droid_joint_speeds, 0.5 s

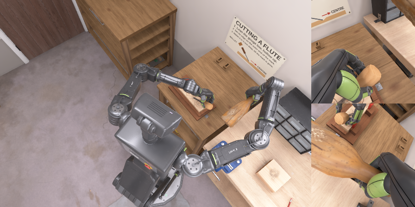R joints 95 37 -85 52 101 -94 -56, 573 -311 1087, -16 -37 -92, 24 89 -40, 0, tips 15 46 121, 22 49 125, 4 42 123, -12 47 122, -27 47 109. L joints 75 19 -85 98 57 -55 67, 475 -101 984, -20 -35 -92, -91 41 4, 32, tips 15 -20 124, 20 -68 125, 4 -66 125, -13 -63 122, -27 -63 109. Torso joints 478. Base. Camera -173 -203 2278, 33 26 -91, 59 -81 -2

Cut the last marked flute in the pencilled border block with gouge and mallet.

[-0.09, -0.11, 0.02, 0.07, -0.09, 0.26, 0.33, 1.00, 0.000, -0.002, 0.000, 0.000, -0.002, -0.004, 0.000, 0.000, 0.000, 0.000, 0.000, 0.000, 0.000, 0.000, 0.000, 0.00, 0.00, 0.00, -0.01, 0.00, 0.01, -0.01, 0.82, 0.000, 0.000, 0.000, 0.000, 0.000, 0.000, 0.000, 0.000, 0.000, 0.000, 0.000, 0.000, 0.000, 0.000, 0.000, 0.000, 0.000, 0.000, 0.000]
